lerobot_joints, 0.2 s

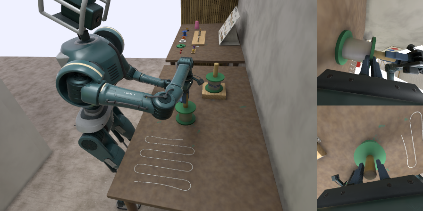R joints 74 10 -79 84 -106 96 96, 459 11 147, -1 0 -100, -41 -91 1, 36. L joints 6 29 -28 91 -55 46 -9, 441 61 88, 34 -94 0, 0 1 100, 7. Torso joints 436. Base. Camera 378 -815 765, -7 78 -62, 100 1 -9
{"right_j1.pos": 73.8, "right_j2.pos": 10.4, "right_j3.pos": -79.0, "right_j4.pos": 84.3, "right_j5.pos": -106.4, "right_j6.pos": 96.4, "right_j7.pos": 95.9, "right_grip.pos": 32, "left_j1.pos": 6.2, "left_j2.pos": 28.9, "left_j3.pos": -27.6, "left_j4.pos": 90.8, "left_j5.pos": -54.6, "left_j6.pos": 46.1, "left_j7.pos": -9.1, "left_grip.pos": 6, "t1.pos": 436.3, "forward.pos": 0.0, "left.pos": 0.0, "turn_left.pos": 0.0}

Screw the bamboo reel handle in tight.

{"right_j1.pos": 75.6, "right_j2.pos": 10.4, "right_j3.pos": -81.2, "right_j4.pos": 84.0, "right_j5.pos": -104.6, "right_j6.pos": 94.8, "right_j7.pos": 68.8, "right_grip.pos": 32, "left_j1.pos": 6.2, "left_j2.pos": 29.0, "left_j3.pos": -27.7, "left_j4.pos": 90.7, "left_j5.pos": -54.7, "left_j6.pos": 46.0, "left_j7.pos": -8.8, "left_grip.pos": 1, "t1.pos": 436.2, "forward.pos": -0.1, "left.pos": 0.1, "turn_left.pos": 0.0}
